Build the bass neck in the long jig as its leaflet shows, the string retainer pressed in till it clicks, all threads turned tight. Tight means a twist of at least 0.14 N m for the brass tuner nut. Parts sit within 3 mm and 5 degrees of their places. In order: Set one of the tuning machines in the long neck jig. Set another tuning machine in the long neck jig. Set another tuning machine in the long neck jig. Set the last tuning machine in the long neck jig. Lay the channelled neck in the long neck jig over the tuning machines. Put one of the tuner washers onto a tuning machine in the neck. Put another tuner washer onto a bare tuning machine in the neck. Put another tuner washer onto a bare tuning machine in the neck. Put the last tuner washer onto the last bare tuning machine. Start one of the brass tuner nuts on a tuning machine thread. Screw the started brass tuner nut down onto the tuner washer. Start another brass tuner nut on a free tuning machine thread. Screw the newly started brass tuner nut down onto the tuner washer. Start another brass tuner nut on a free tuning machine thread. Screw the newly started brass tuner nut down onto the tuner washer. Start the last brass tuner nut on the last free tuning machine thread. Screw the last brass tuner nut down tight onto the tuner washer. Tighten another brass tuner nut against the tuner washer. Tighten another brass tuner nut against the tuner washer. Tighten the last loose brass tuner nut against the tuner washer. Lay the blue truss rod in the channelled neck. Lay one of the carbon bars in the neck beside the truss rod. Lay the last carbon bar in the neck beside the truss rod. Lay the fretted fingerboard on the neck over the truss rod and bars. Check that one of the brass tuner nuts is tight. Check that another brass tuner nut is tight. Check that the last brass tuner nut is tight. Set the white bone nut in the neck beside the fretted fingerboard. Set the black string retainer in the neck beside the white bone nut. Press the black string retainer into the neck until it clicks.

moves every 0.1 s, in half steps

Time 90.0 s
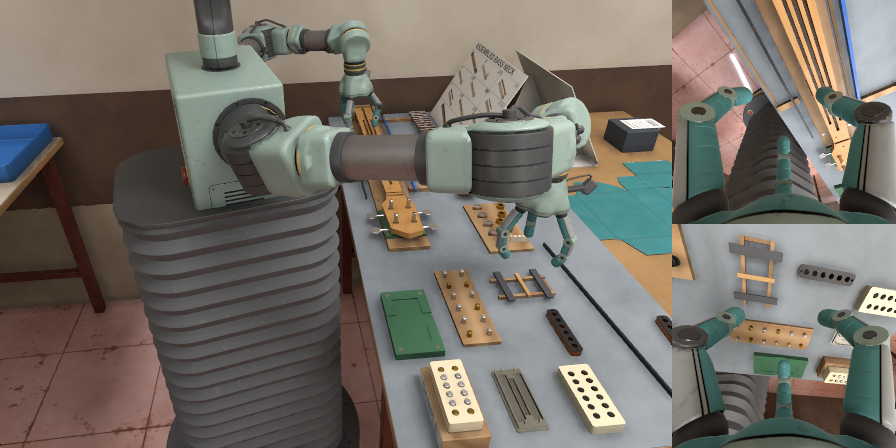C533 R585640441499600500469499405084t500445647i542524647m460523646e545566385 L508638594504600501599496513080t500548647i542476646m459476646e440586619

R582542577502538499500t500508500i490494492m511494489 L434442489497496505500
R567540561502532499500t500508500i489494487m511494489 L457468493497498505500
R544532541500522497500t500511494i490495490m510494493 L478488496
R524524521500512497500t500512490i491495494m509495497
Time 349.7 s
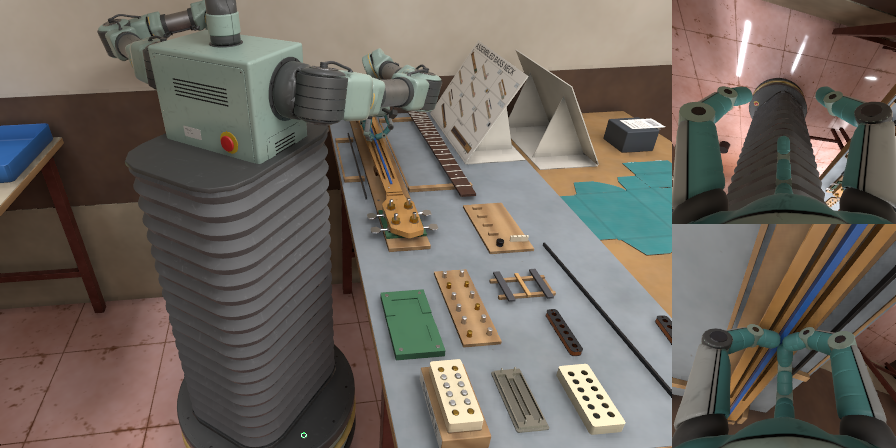C533 R523666627497600502400497492002t500487633i506504632m495504632e547604558 L409630642501600500568499573080t500548647i542476646m459476646e342583623

Rt500499500i501500500m499500500
Rt500497500i502501500m498501500
Rt500496500i503502500m498502500
Ri506504500m494504500
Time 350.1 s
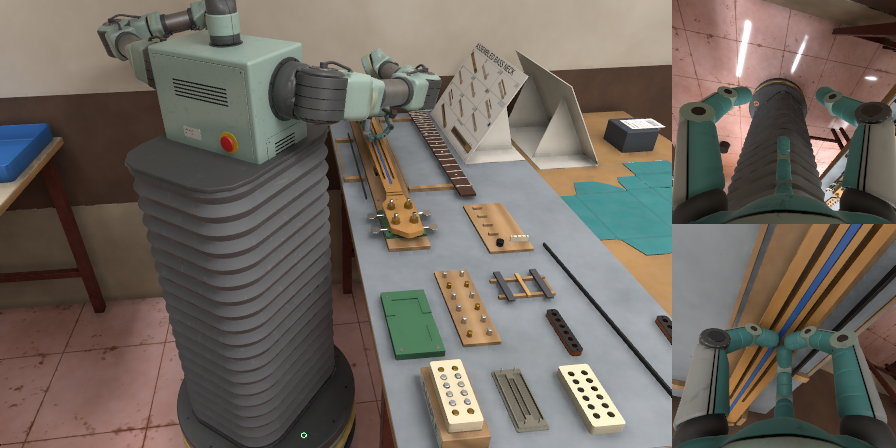C533 R523666626498600502400498492006t500485633i507505633m493505632e547604558 L409630642501600500568499573080t500548647i542476646m459476646e342583623

Rt500500499i506503500m494503500
Rt500501500
hold
hold
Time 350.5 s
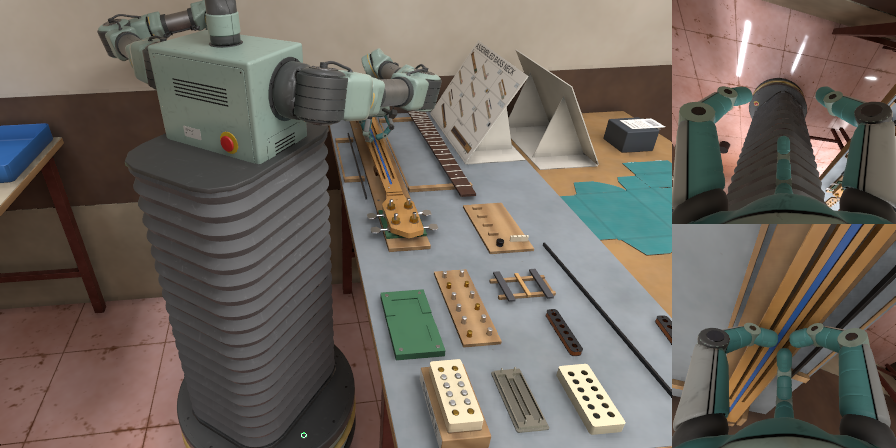C533 R523666626498600502400498492016t500484633i514508633m487508632e547604558 L409630642501600500568499573080t500548647i542476646m459476646e342583623

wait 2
R500486497m499500500
R499474496500494500500
R495464488500472500500
R493464480502442499500e512478495
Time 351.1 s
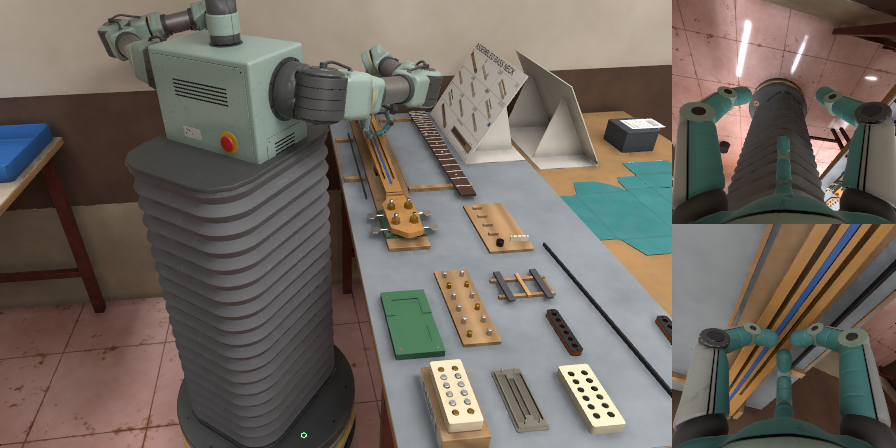C533 R523663626498600502401498487016t500484633i514508633m486508632e547602558 L409630642501600500568499573080t500548647i542476646m459476646e342583623

R488472471503412497500
R485478465502392496500
R483486462502382496500
R483490462500378494500
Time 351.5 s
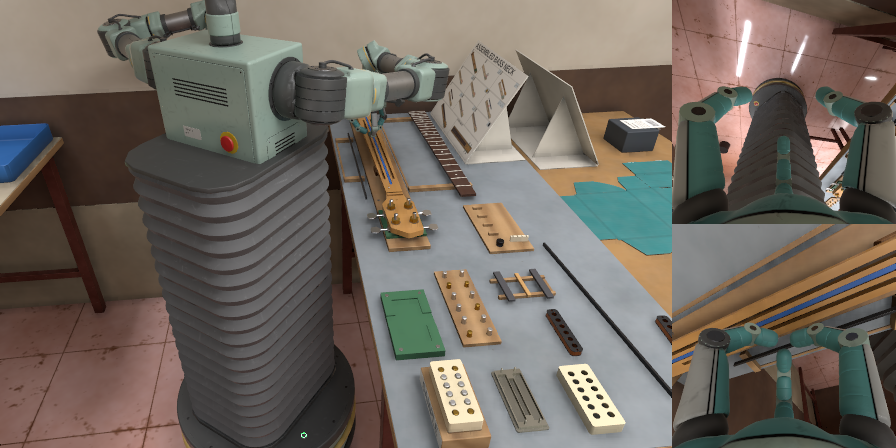C533 R520659620499600502430501429016t500484633i514508633m486508632e551597556 L409630642501600500568499573080t500548647i542476646m459476646e342583623

R483494462500376497500
R483496462499376496500
R484498461499376496500
R483498462499376496500
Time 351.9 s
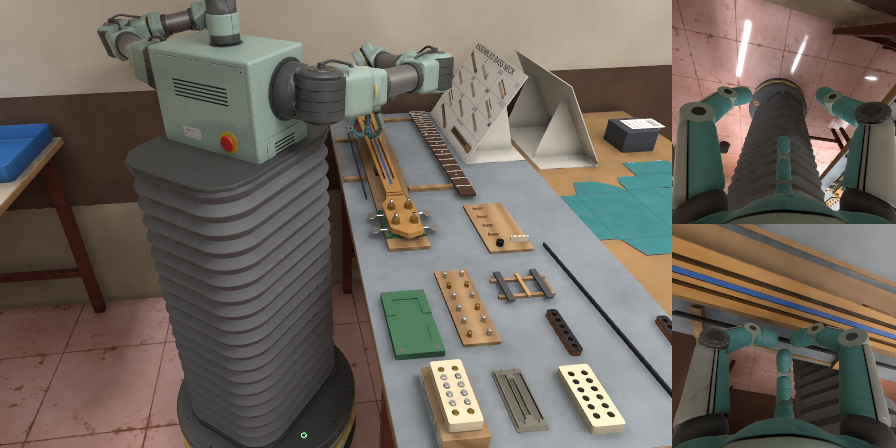C533 R517659614501600501496501400016t500484633i514508633m486508632e553592554 L409630642501600500568499573080t500548647i542476646m459476646e342583623

R483498462497376497500
R483500462497376497500e508482493
R481502461497376497500
R483504462497376497500
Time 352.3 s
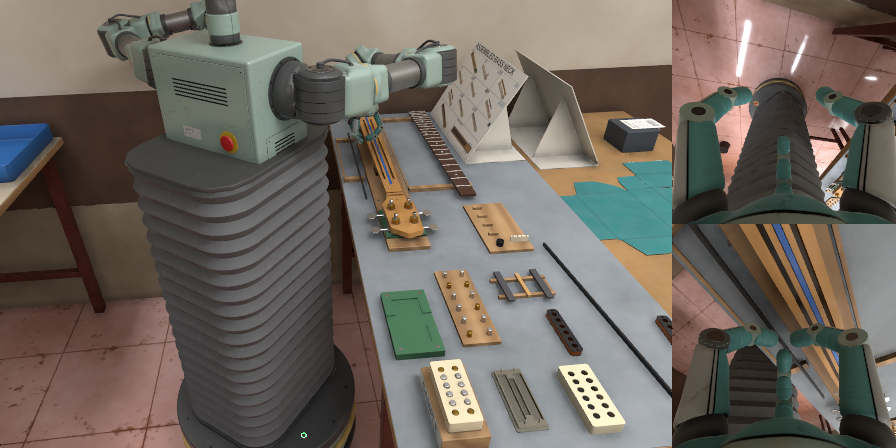C533 R514659608503600501564499423016t500484633i514508633m486508632e555588553 L409630642501600500568499573080t500548647i542476646m459476646e342583623

R483506462495376497500
R483508462495378497500
R482512465495386497500
R485516468496400498500
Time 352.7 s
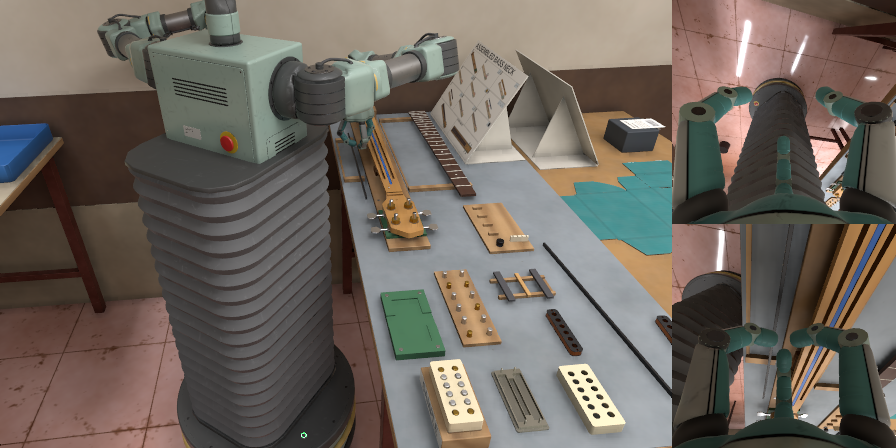C533 R511661602504600500598496483016t500484633i514508633m486508632e555583553 L409630642501600500568499573080t500548647i542476646m459476646e342583623

R490522477496430498500
R494526484499458498500
R498520491500482500500
R500510494500492500500
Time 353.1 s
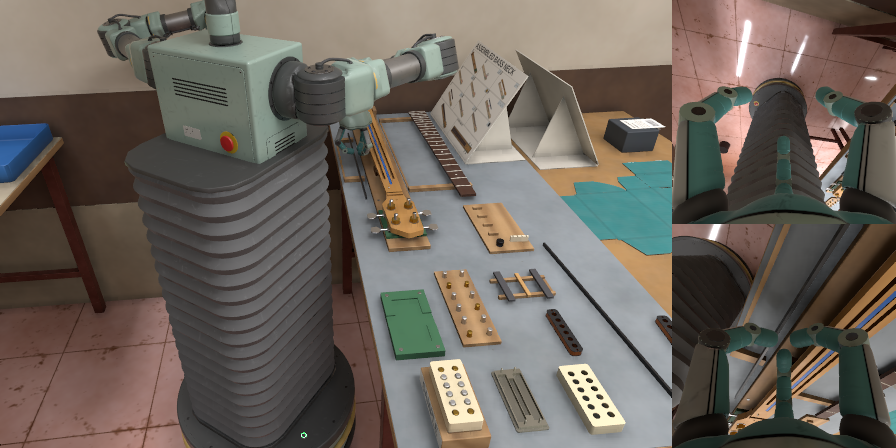C533 R510665600505600500600495509016t500484633i514508633m486508632e555583553 L409630642501600500568499573080t500548647i542476646m459476646e342583623

hold
hold
hold
R500506500
R500514500500502500500
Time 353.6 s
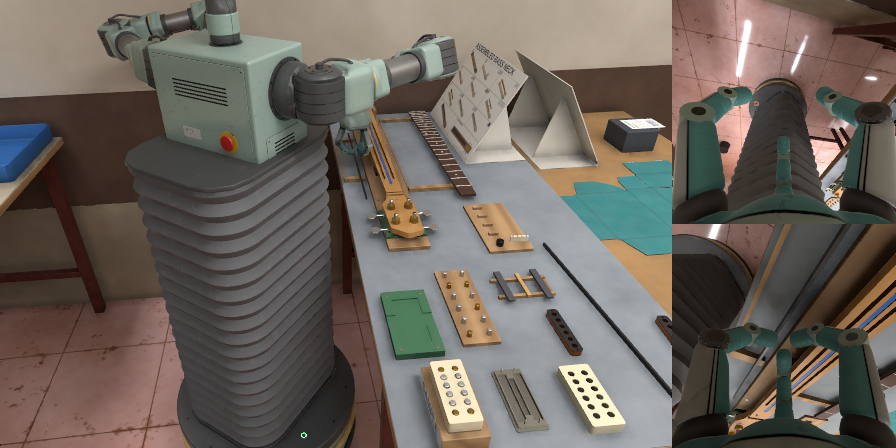C533 R510666600505600500599495509016t500484633i514508633m486508632e555583553 L409630642501600500568499573080t500548647i542476646m459476646e342583623

R500530500
R503536500
R502536499
R502526499
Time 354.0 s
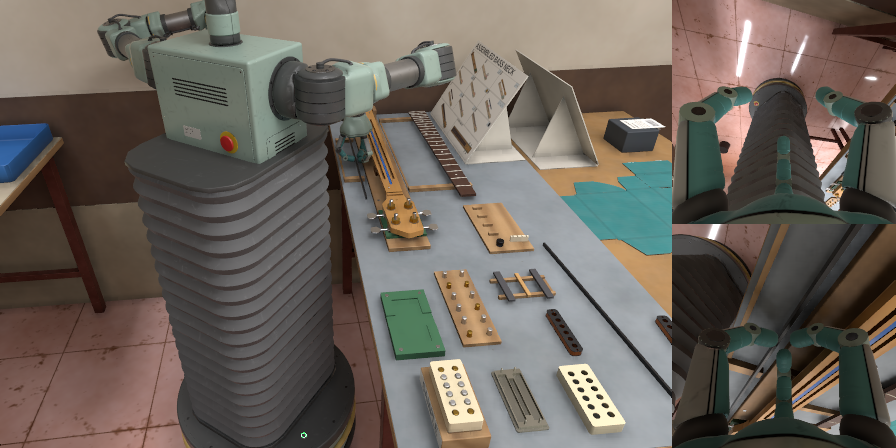C533 R510672600505600500600495509016t500484633i514508633m486508632e554587554 L409630642501600500568499573080t500548647i542476646m459476646e342583623

R500514497
R500504497503500500500
hold
Rt500504500i497498500m503498500
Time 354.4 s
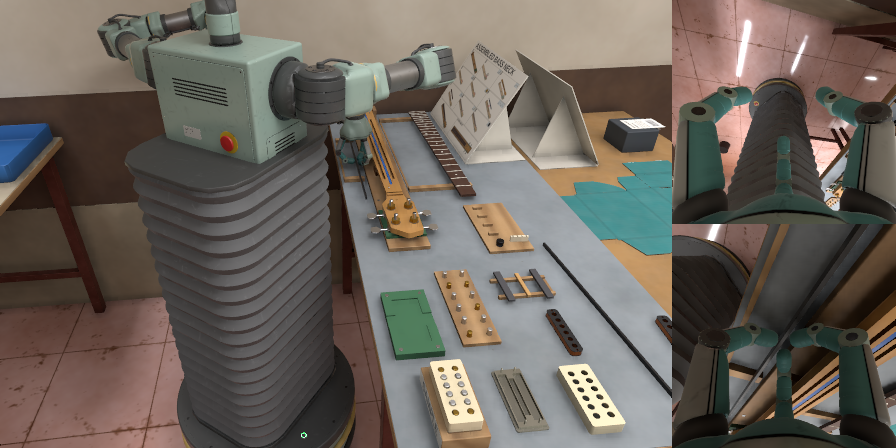C533 R510673600505600501600495509016t500484633i514508633m486508632e554589554 L409630642501600500568499573080t500548647i542476646m459476646e342583623

Rt500505500i496497500m504498500
Rt500505500i496497500m504498500
Rt500505500i496497500m504498500
Rt500499500i495497500m504497500
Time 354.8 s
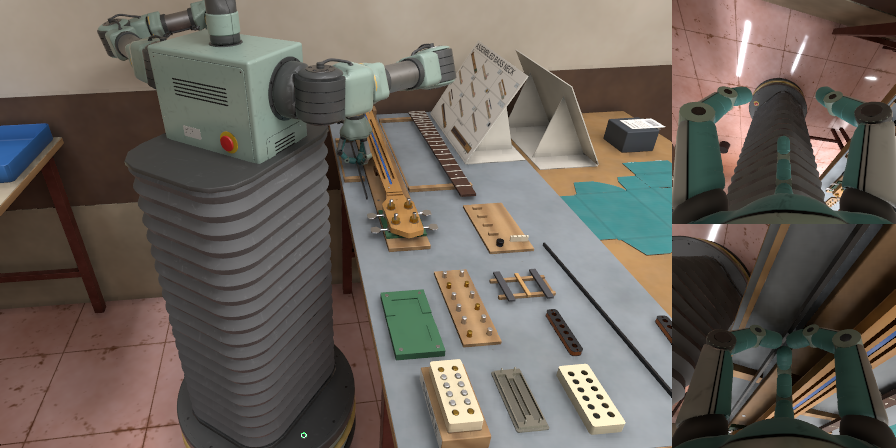C533 R510673601505600501600495509007t500489633i510506633m490506633e554589554 L409630642501600500568499573080t500548647i542476646m459476646e342583623

Ri495497499m504497500
Rt500499499i494496499m505497500
Rm505497499
Rt500504498i497498497m503498497
Rt500507496i493496493m506496494
